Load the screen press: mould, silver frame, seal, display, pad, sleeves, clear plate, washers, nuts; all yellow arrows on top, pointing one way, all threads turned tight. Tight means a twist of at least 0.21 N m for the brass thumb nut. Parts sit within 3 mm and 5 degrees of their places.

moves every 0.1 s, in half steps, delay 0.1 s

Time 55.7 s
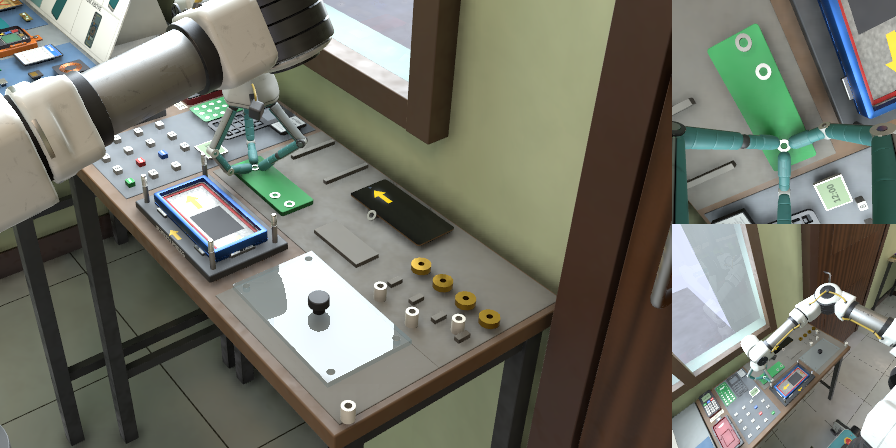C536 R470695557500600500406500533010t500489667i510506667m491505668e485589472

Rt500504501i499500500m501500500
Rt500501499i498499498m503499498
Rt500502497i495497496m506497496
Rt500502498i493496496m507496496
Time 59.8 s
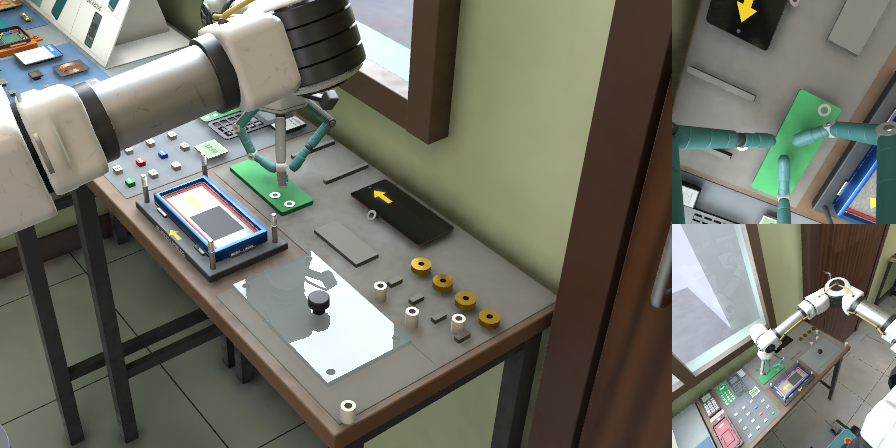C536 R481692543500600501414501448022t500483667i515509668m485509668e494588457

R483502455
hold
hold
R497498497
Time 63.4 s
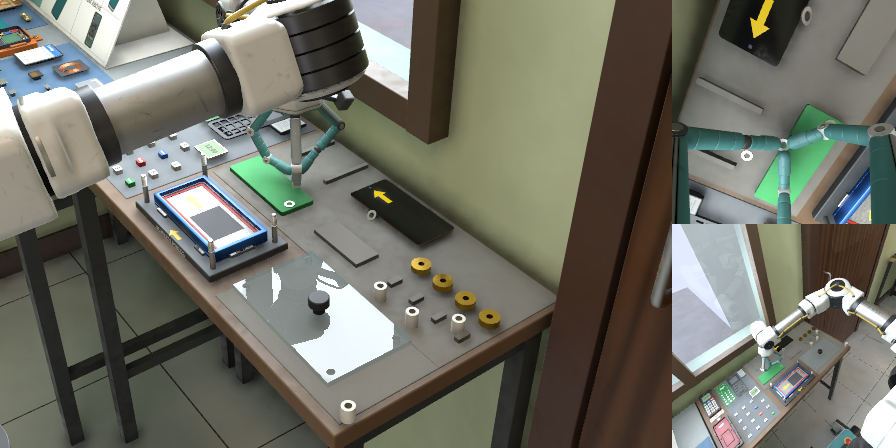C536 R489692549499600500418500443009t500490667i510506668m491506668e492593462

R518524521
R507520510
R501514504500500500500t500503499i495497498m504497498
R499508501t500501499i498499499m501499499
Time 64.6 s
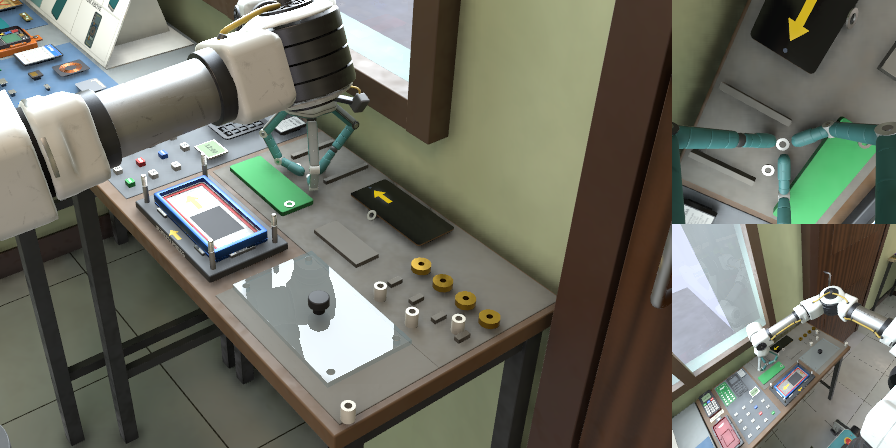C536 R492697553500600500419500441021t500483667i515509668m485509668e491597465

R497488497t500500501
R494476489500504500500
R486466463500514500500e515466467
R474466432500524500500
R466476404500534500500
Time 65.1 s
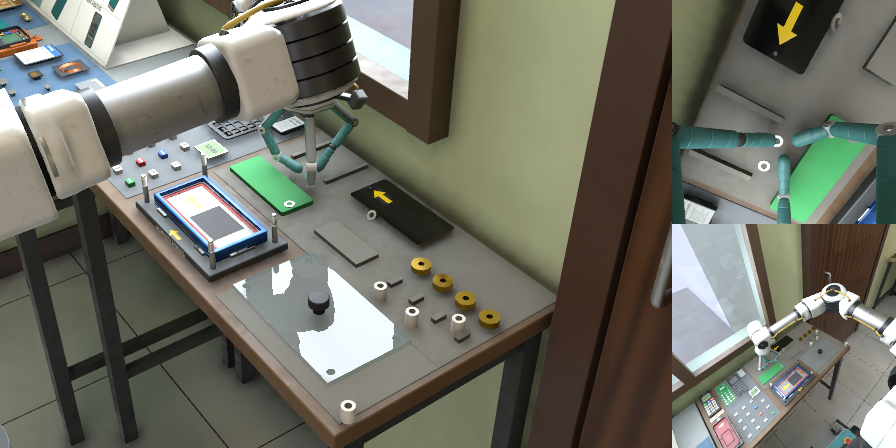C536 R491693549500600500416500446021t500483668i515509668m485509668e493592461

R460492393500538500500
R467500408500534500500
R474502435500524500500e517480452
R484500465e508490475
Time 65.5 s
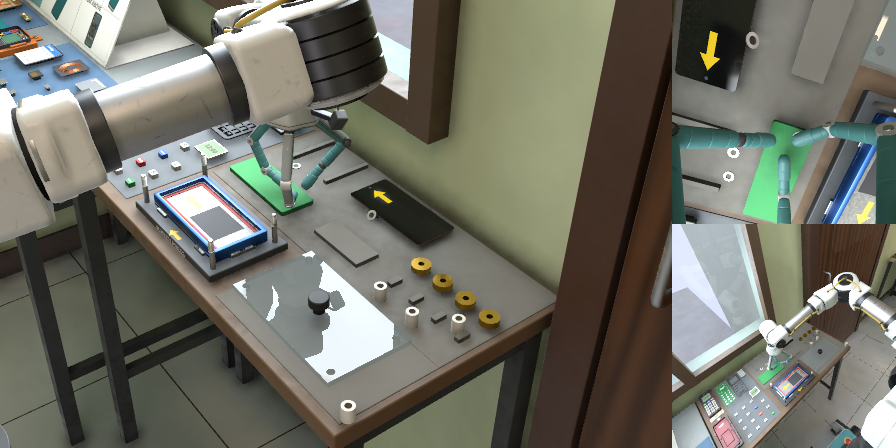C536 R486692534501600501407501462021t500483668i515509668m485509668e498587448

R490500484499506501500
hold
hold
hold
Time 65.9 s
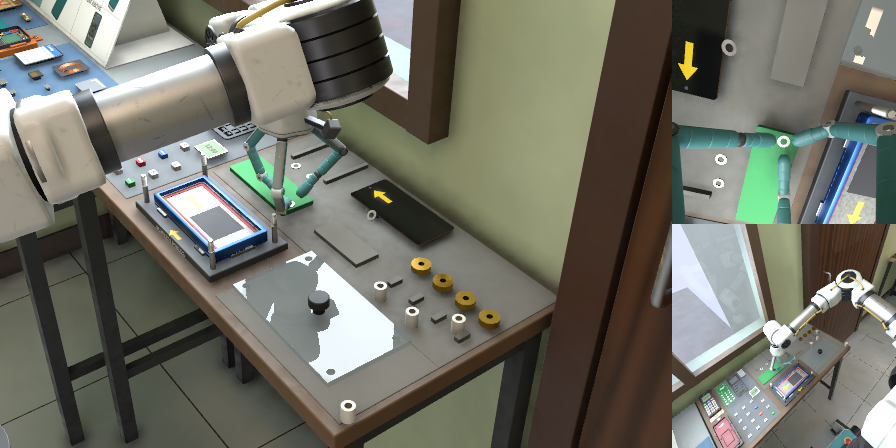C536 R485692532500600500406500465021t500483668i515509668m485509668e498586447

hold
R497506503
R497514503
R497516503
R499514501
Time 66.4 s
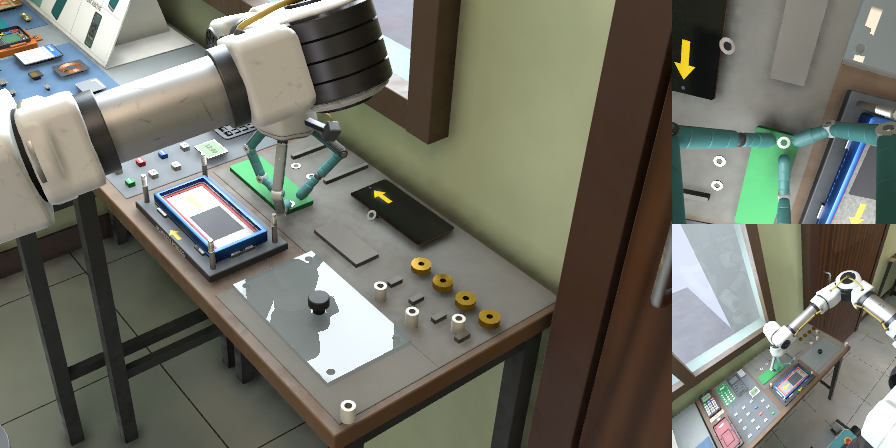C536 R485694532500600500406500465021t500483668i515509668m485509668e498587447

hold
hold
hold
Rt500505500i495497500m505497500
hold
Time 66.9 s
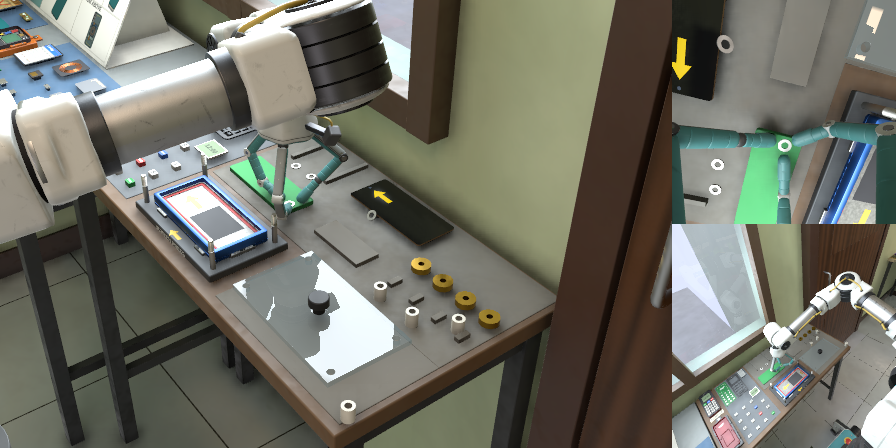C536 R485695532500600500406500465019t500484667i514508668m486508668e498588448

Rt500505500i495497500
Rt500505500i495497499m505497499
Ri495497500m505497500
Rt500505500i499500499m501500499
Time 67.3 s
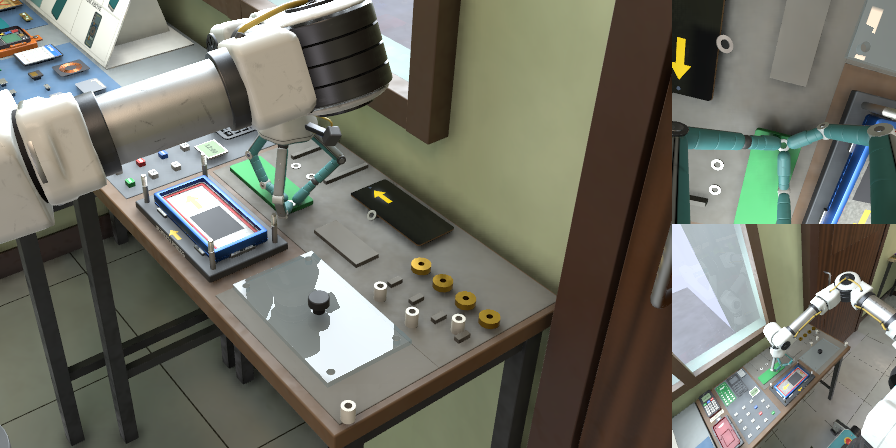C536 R485695532500600500406500465009t500490668i510505669m490506669e498588448

Rt500502499i497498498m503498498
Rt500504497i494497495m506496495
hold
Rt500503498
Ri494497497m506497497
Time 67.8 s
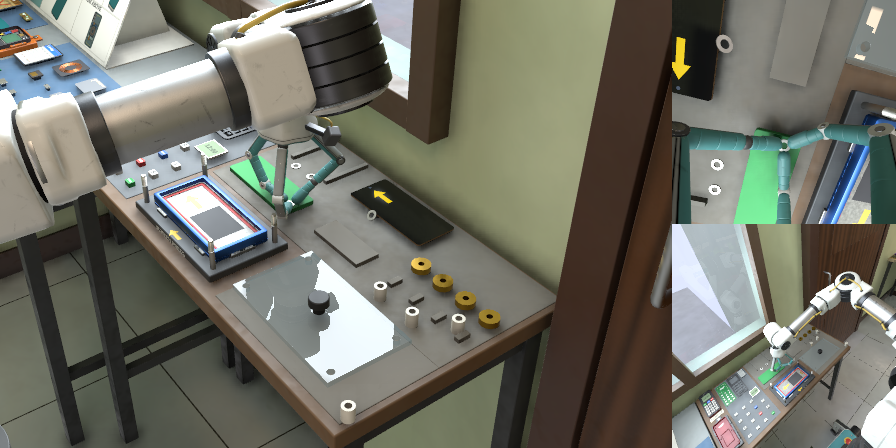C536 R485695532500600500406500465009t500491667i510506668m490506668e498588448

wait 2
R500490503
R507482504500498500500
R530478515500492500500
R554482528500488500500e496506513
R574496539499486499500e492518528
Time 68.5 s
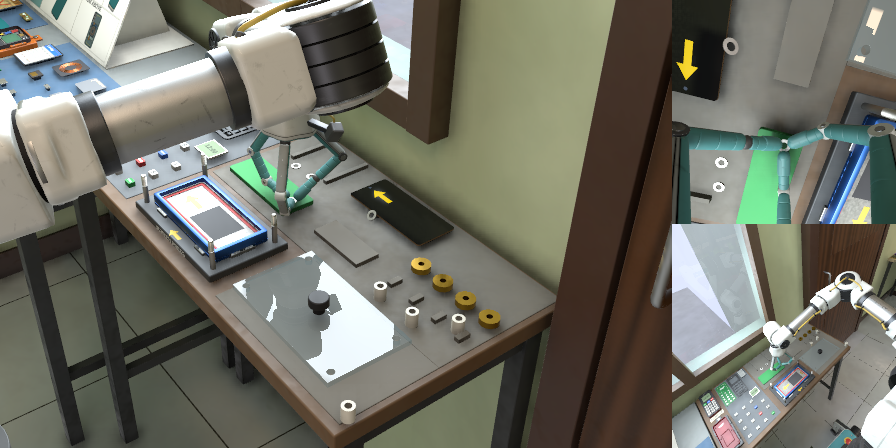C536 R487693533500600500407500463009t500491667i510506668m490506668e498588448

R578510544499486499500e490530535
R559516534
R537516520501494499500
R516512510
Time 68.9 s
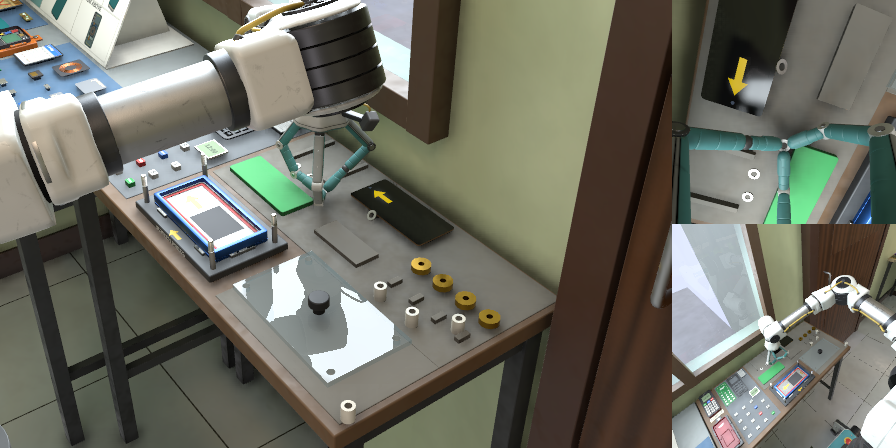C536 R499695539500600499410499457009t500491667i510506668m490506668e497592453

R504510504t500502499i495498498m505498498
R499508501t500501499i498499499m502499499
Rt500499500i501500500m499500500
R497500500t500499500i502501500m498501500
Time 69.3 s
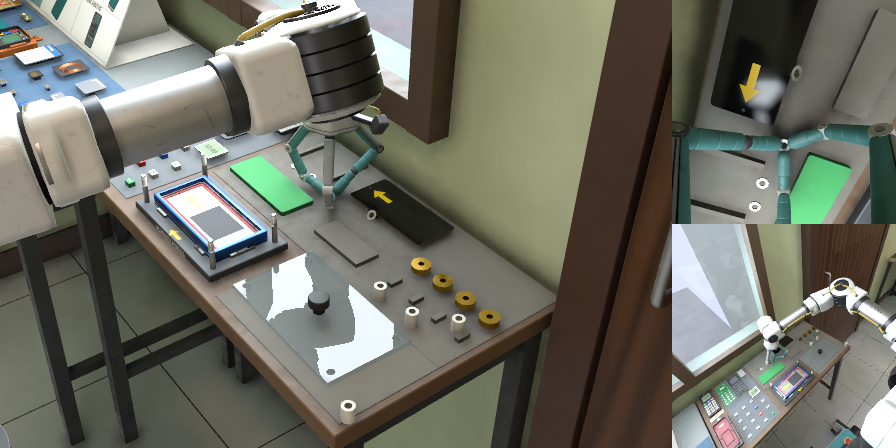C536 R500697540500600500410500456009t500490667i510506668m490506668e497593453

Rt500498500
Rt500494500i505503500m495503500
Rt500494501
Ri502502499
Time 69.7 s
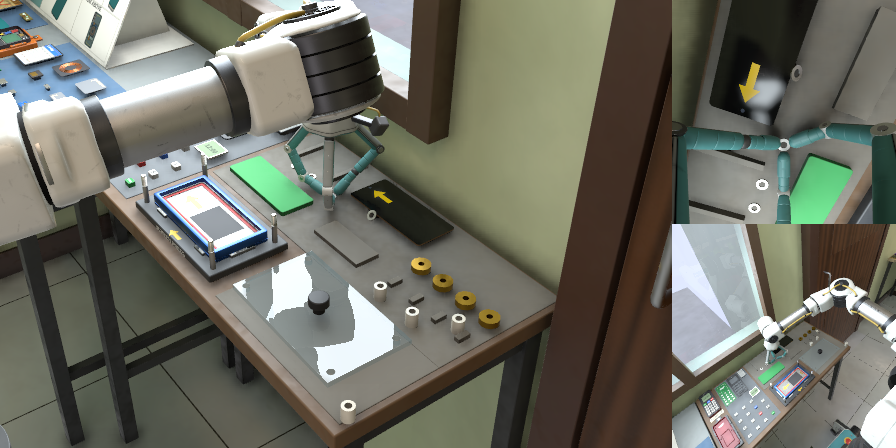C536 R500697540500600500410500456017t500486667i514508668m487508668e497593453

Rt500498500
Rt500499500
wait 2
R497482497500498500500
R496464490
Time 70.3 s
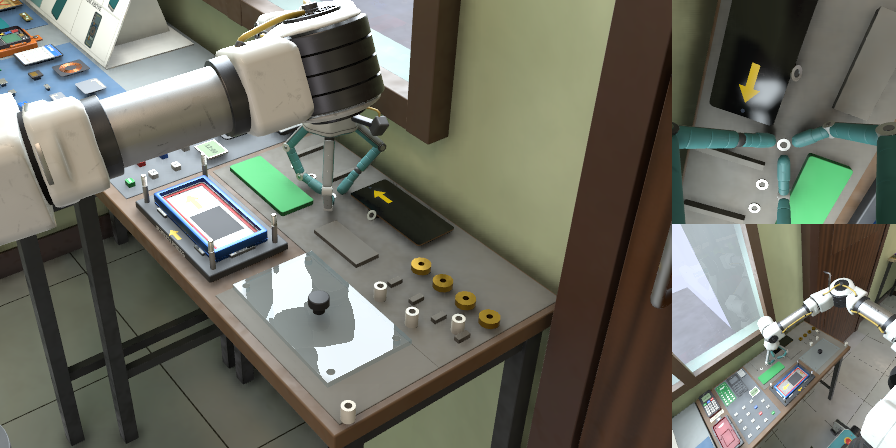C536 R500696540500600500410500456022t500483668i515509667m485509668e497593453

R491440475500494500500
R486424460500492500500e510452456
R484430456500490500500e508450455
R487444465500492500500e506460463
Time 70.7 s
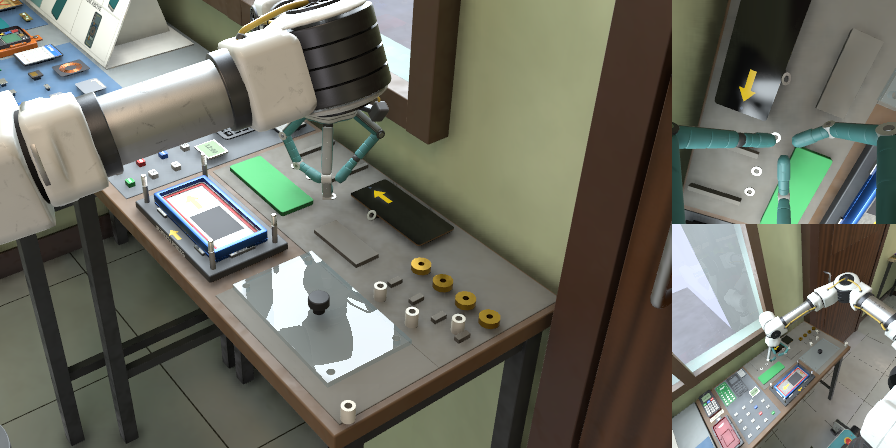C536 R499686535500600501412500452022t500483668i515509667m485509668e499586446

R490468479e503480480
Re501494493
hold
hold
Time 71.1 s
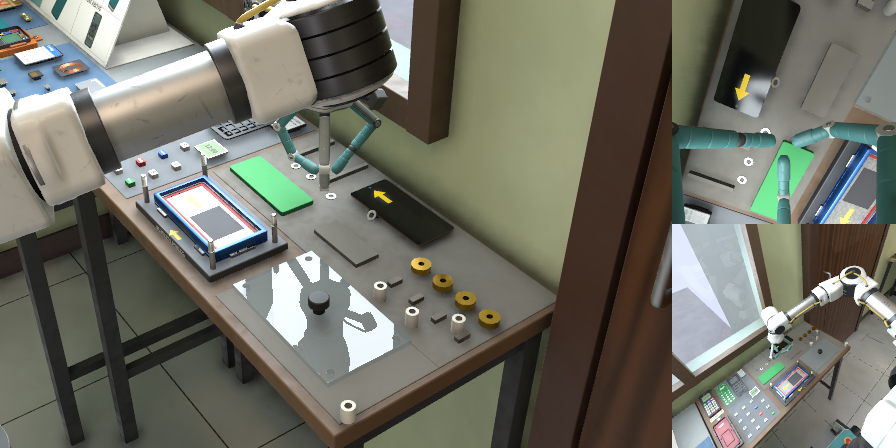C536 R498683532500600500413500450022t500483668i515509667m485509668e499583444

hold
Ri501500501
Rt500490511i508504511m493504510
R497498500t500466527i528516527m472516526
Rt500440530i552530530m448530530
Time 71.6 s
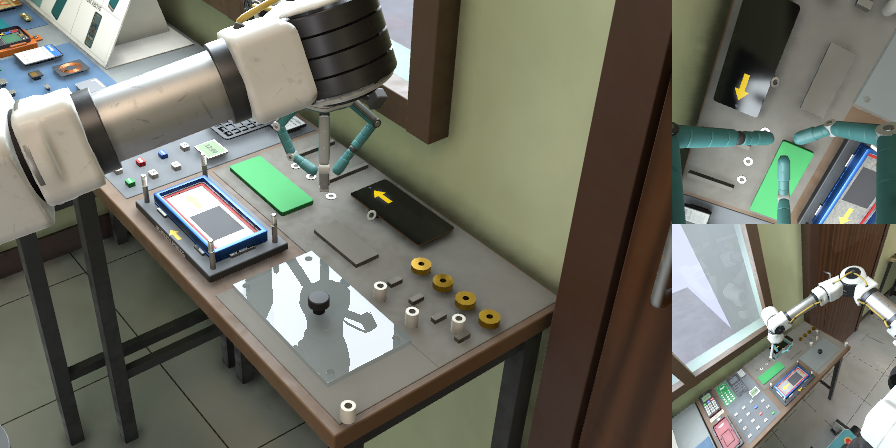C536 R498683532500600500413500450048t500469682i526515681m474515681e499583444

Rt500441518i557533518m443533518
Rt500464505m463522505
Rt500481499i516509499m484510499
Rm496502500
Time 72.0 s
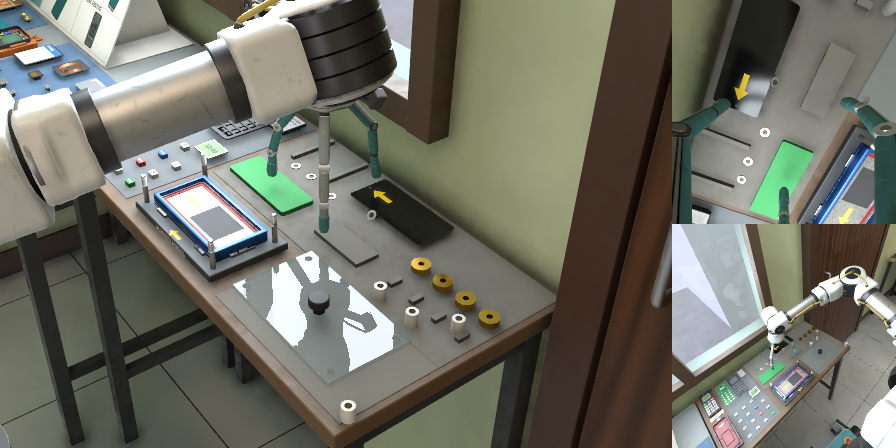C536 R498683532500600500413500450175t500408700i583548699m418548700e499583444

hold
R499498499t500504500i497498500m503498500
R501498493t500510500i492496500m508495500
R507498484499498499500t500512500i490494500m510494500
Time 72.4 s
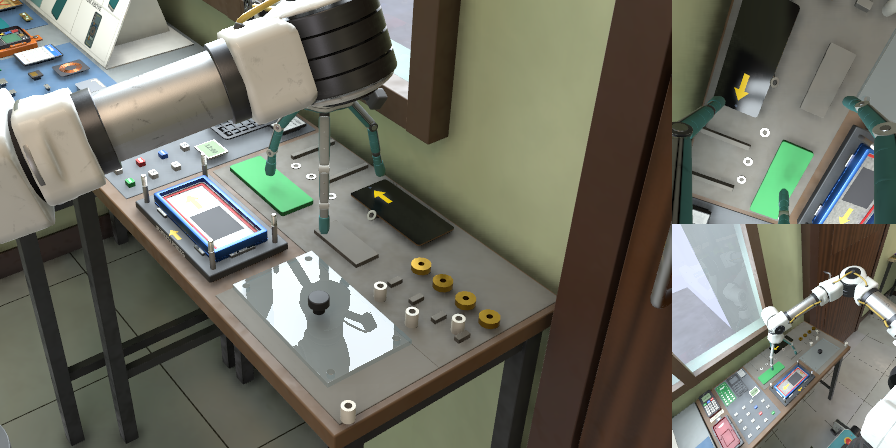C536 R498683532500600500413500450170t500409700i579546700m421546700e499583443

R523500460499494499500t500512500i490494500m510495500
R539502435500490497500t500512500i490494500m510495500
R556506409501486499500t500505500i491495500m509495500
R565506398501486499500t500504501i494497501m505497501e522504398
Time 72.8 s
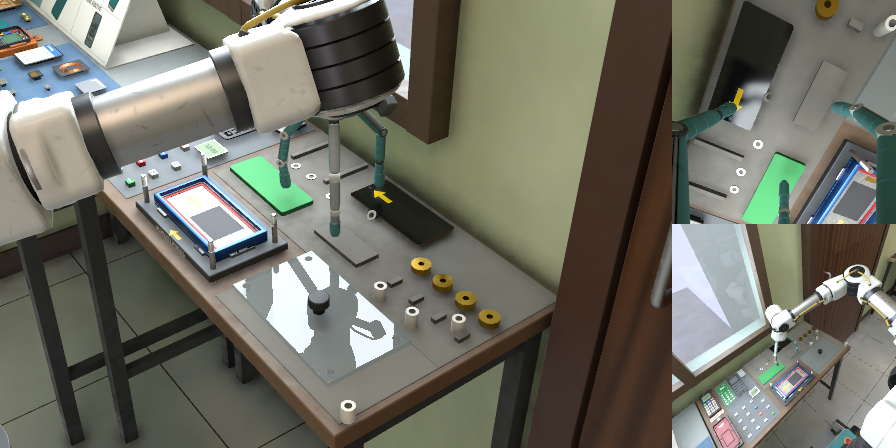C536 R504683523501600500415501447140t500424700i566538700m434539700e502583435

R561506411501486499500t500502500i499500500m500499500
R554502438t500501500i499499500m500499500
R554502480t500504500i493496500m507496500
R559500517t500501500i500499500m500500499
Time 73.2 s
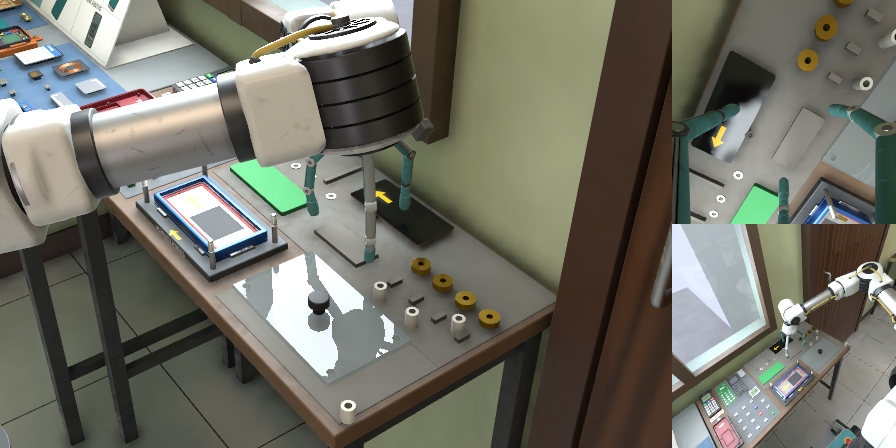C536 R513684512501600501419502442133t500426700i562536700m437536700e504584423

R564500538499498499500t500502500i499499500m501500500e497518545
R558498544i503502499m498502499e496518552
R541496532e496512538
R523496520t500499500i502501500
